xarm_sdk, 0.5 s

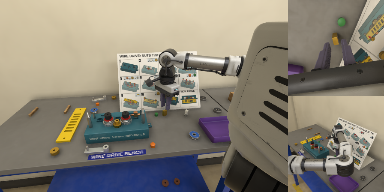R 693 24 56, 1 -1 -100, 89 46 0, 24. Base. Camera 143 184 412, 88 -9 -47, -11 -99 -1
arm.set_servo_cartesian([693.2, 24.5, 55.8, 179.8, 0.5, 117.5])
arm.set_gripper_position(185)
base.move(0.0, 0.0, 0.0)

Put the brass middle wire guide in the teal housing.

arm.set_servo_cartesian([692.7, 24.9, 23.2, 179.8, 0.4, 118.0])
base.move(0.0, -0.1, 0.0)
